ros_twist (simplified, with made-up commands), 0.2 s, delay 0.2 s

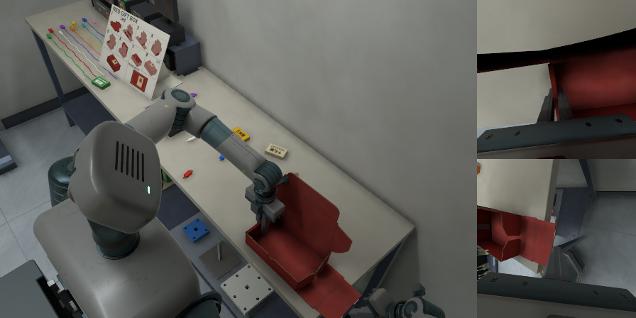R 525 -274 860, 0 51 -86, -1 -86 -51, 0. L 529 107 865, 0 0 -100, -1 -100 0, 9. Base. Camera -39 -393 1988, 46 51 -73, 74 -67 1

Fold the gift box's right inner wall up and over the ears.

right_twist: {linear: {x: 0.003, y: 0.052, z: -0.012}, angular: {x: 0.07, y: -0.01, z: 0.01}}
right_gripper: {position: 0.000}
left_twist: {linear: {x: 0.000, y: 0.000, z: 0.000}, angular: {x: 0.00, y: 0.00, z: 0.00}}
left_gripper: {position: 0.005}
cmd_vel: {linear: {x: 0.000, y: 0.000}, angular: {z: 0.00}}
